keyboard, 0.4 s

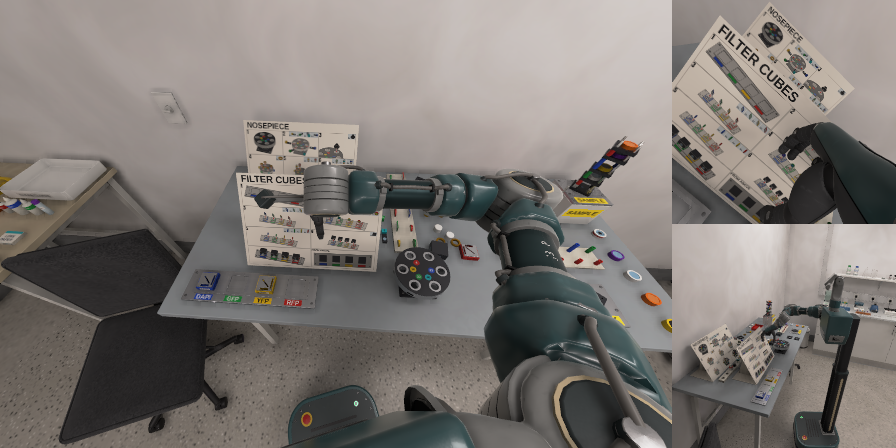R -41 439 364, -1 100 0, -8 0 100, 65, tips 15 6 125, 24 87 126, 7 86 125, -10 40 66, -21 39 59. Base. Head -14 51. Camera 678, 0 78 63, 100 0 0

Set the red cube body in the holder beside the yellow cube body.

> d95 w14 e16
